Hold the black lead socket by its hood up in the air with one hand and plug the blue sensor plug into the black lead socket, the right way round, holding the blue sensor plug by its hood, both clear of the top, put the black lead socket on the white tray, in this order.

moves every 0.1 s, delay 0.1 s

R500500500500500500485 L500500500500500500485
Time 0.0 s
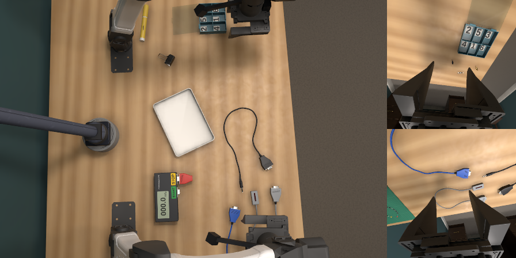C581 R532716212497600501494499600075 L526718359498600499495501600075

R500500500500505499500 L502499493499502498500
R500500501500513499500 L504498482498505496500
R499501502501519498500 L507498471497508493500
R498501502501521498500 L510499462496511492500
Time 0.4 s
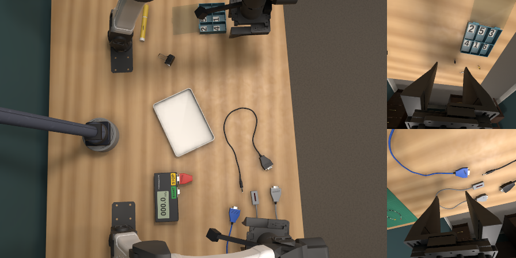C581 R532717212497600501504499600060 L527718355501600498499502600060

R498501502501521498500 L511499459496512491500
R499500503500520498500 L511499458495512491500
R499500503500520498500 L510502458495512492500
R500501503501520498500 L512506457496512493500
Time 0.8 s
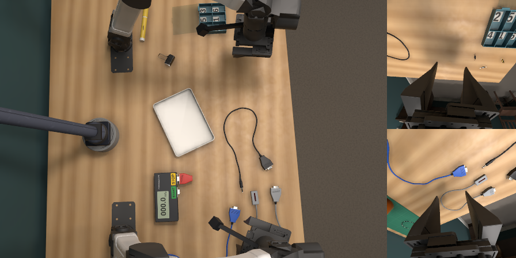C581 R532719213498600502530499595060 L531719340510599492514506599060

R500501502501521498500 L513506456496513493500
R500501502501521499500 L514506456496513493500
R499501502500521499500 L515506456495513492500
R500501503500520498500 L515506456495513491500
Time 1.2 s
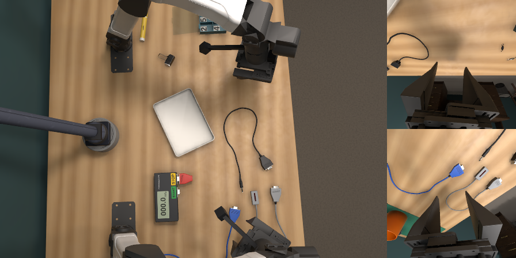C581 R531720214498600502554499584060 L535720325517597486530508595060

R500501503500520498500 L514504455495513491500
R500501502501521498500 L513503455496513492500
R499501501500521498500 L513503455496513492500
R499501502500520498500 L513504454495513492500
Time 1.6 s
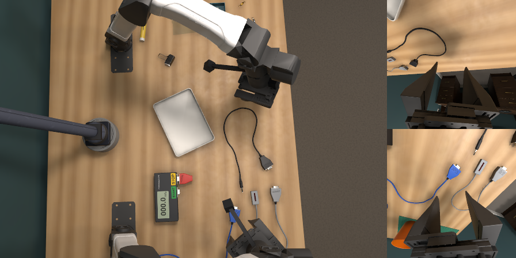C581 R531722215499600502575500567060 L539722309525594478546509589060

R500501502500520498500 L513504454495514492500
R500502501500521498500 L513503453495514492500
R500503500499521498500 L513504454496513492500
R500504501499520498500 L513506454496513492500
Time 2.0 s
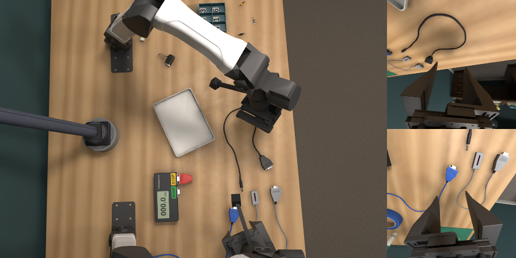C581 R530723216500600502589500545060 L543723293530590469560508579060

R500504501499520498500 L513508454495513492500
R500505501499520498500 L512508455495513492500
R500505501499520498500 L512509455496513492500
R500506501499520499500 L513510455496514492500
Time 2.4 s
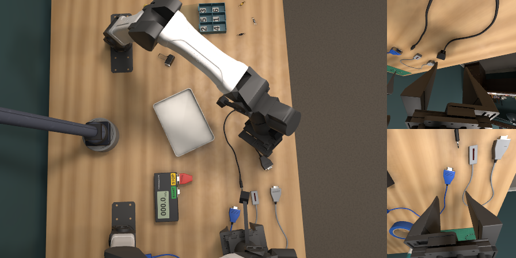C581 R530726217500600501598499520060 L548725278533585460572505569060

R499507501499520499500 L512510458496513492500
R499508502499520498500 L510509462496511493500
R499507502498519498500 L508507468497509495500
R500506503498519498500 L507506474497508496500
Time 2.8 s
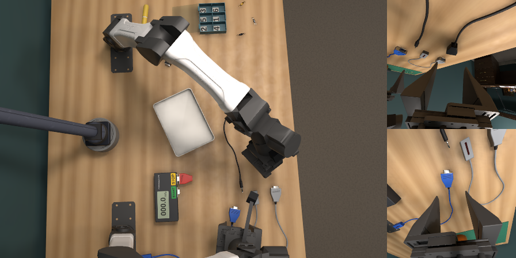C581 R529729218500600501600500493060 L551728264535581452581500558060

R500505502499515498500 L504504483
L502503489
R501499499499503498500 L501503492499502499500
hold
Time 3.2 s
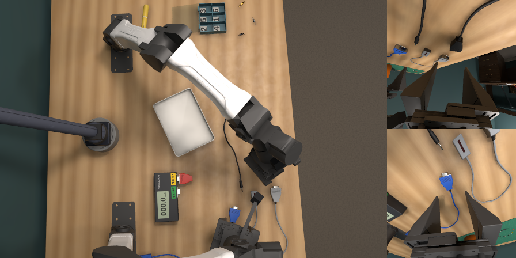C581 R529732219501600501597499478060 L553728260535579449584499555060

L499504495
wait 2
L501516498500502501500
L504528500500501502500
L503537499501501503500
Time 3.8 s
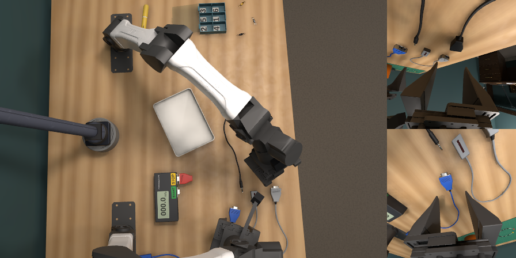C581 R529731219501600501597499477060 L554730260535578449584499555060

L504540500501501504500
L506536500
L507528500500501502500
L506518500
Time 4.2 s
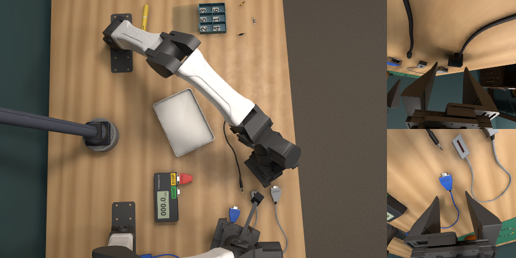C581 R529731219501600501597499477060 L555741259532580449584501554060

hold
hold
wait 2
L503507499499501500460
L503507499499501500460
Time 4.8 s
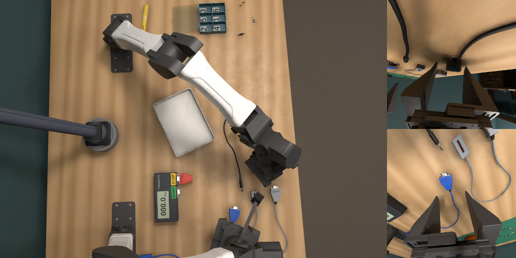C581 R529731219501600501597499477060 L556742259532580449584501554060

L503508500500501500460
L502508501500501500490
R499503502499499500500 L500501503500501500490
R497513506500497501500 L495490506500500501490
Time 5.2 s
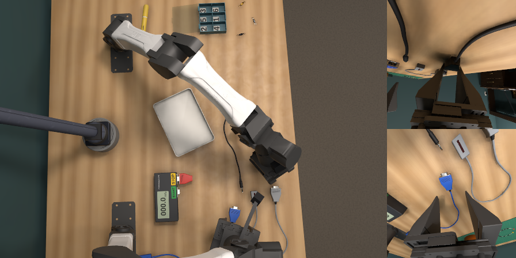C581 R529731219501600501597499477060 L556742258532579448584501554030

R495524509501495503500 L490479511
R494533511501494504500 L488469515
R495532511501495503500 L491464513
R495526509501496502500 L495466510
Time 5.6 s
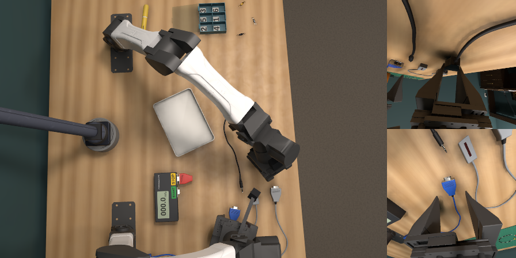C581 R528738222498600501598502482060 L553739262531581450584502554030

R497517506 L497474507
R498511504
hold
hold
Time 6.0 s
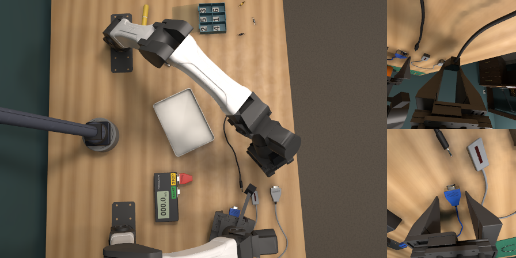C581 R528744223498600501599503484060 L552731264532579449584501555030

hold
hold
R498506503501498501460
R498506503501498501460
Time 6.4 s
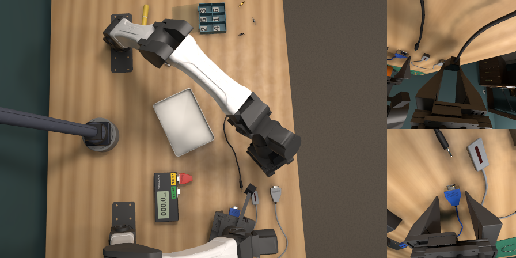C581 R528744223498600501599503484060 L552731264532579449584501555030

R499506503500499501460
R499506503500499501470
hold
hold
R499496502501499500500 L496491502497500503500
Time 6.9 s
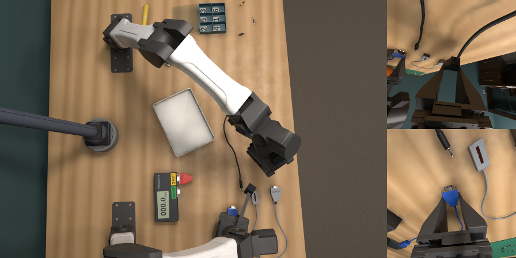C581 R527744223497600501599503485030 L552731264532579449584501555030

R501479501500500499500 L492485498492498507500
R502464502502499495500 L488482496489496512500
R505458504505496488500 L485482497488496514500
R505463507507493484500 L486480497488496513500
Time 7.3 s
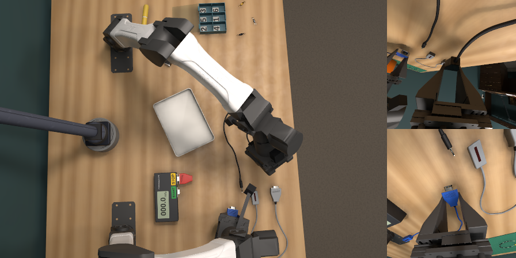C581 R527737223499600502599501485030 L549731263524579443581516557030

R503472508508492483500 L489477495487496511500
R501483508508492484500 L488478495487496511500
R500489508508491484500 L488481495487496512500
R501490509508491483500 L487483496487496513500
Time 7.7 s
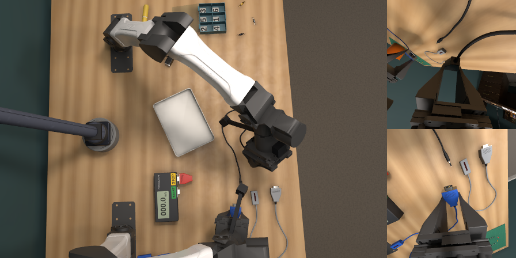C581 R529728226520597513598481495030 L544726261515572433574537557030

R501488509508491483500 L488484496487496513500
R501488509509491483500 L488483497487496513500
R501488509509490482500 L488481497487496512500
R501489509508490482500 L488480497487497512500
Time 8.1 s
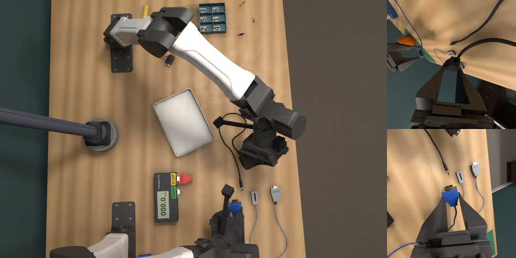C581 R529724230537589526592461503030 L539723259505564423561558553030

R501488509508490482500 L488479497487497512500
R501488509508491483500 L489480497487496512500
R500488509508491483500 L488481498487496513500
R500488509508491482500 L488482498487497513500
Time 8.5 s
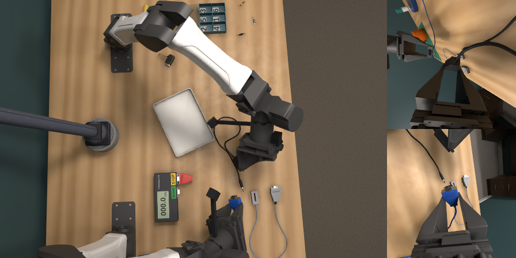C581 R529721233552576539581441508030 L534719258499553415547575546030

R499488509508490482500 L487482497487497512500
R499490510508490483500 L487481497487496512500
R500494509509491485500 L487481497487496512500
R500495509509491485500 L486481497487497513500
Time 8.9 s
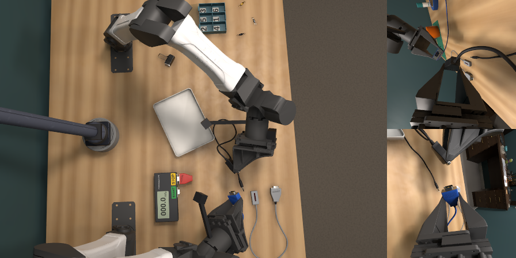C581 R530718237560559553565425510030 L530716256495539408530589536030

R499494509509491485500 L484481496488498513500
R498493510509491485500 L484481496488498512500
R498493509509491485500 L484481497488498512500
R498493509509491485500 L483485496488498513500
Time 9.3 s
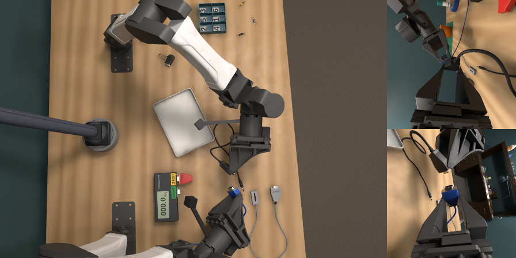C581 R530715240564539566547412507030 L525712254495524403511597523030

R497492509509491485500 L484492495489497514500
R496492509509491485500 L485493495489497514500
R495492510508491485500 L486493495489497514500
R495494509507492488500 L489497496492498512500
